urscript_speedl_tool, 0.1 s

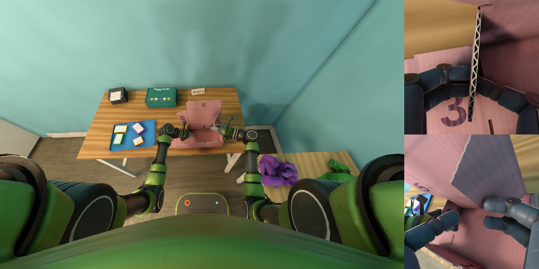R 71 700 463, -58 45 68, 80 49 35, 28, tips 0 -23 129, 12 23 132, -12 21 130. L -106 841 476, 11 87 49, 97 0 -22, 0, tips 0 7 125, 12 -8 128, -12 -8 127. Base. Head 0 61. Camera 848, 0 87 49, 100 0 0

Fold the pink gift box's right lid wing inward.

speedl(in_tool([-0.052, 0.033, -0.068, -0.33, -0.36, 0.22]), a=5) # right
rq_move(198) # right
set_thumb([0.000, 0.000, 0.000]) # right
set_index([0.000, 0.000, 0.000]) # right
set_middle([0.000, 0.011, -0.001]) # right
speedl(in_tool([0.000, 0.000, 0.000, 0.00, 0.00, 0.00]), a=5) # left
rq_move(255) # left
set_thumb([0.000, 0.000, 0.000]) # left
set_index([0.000, 0.000, 0.000]) # left
set_middle([0.000, 0.000, 0.000]) # left
set_base([0.000, 0.000, 0.00])
set_head([0.00, 0.00])
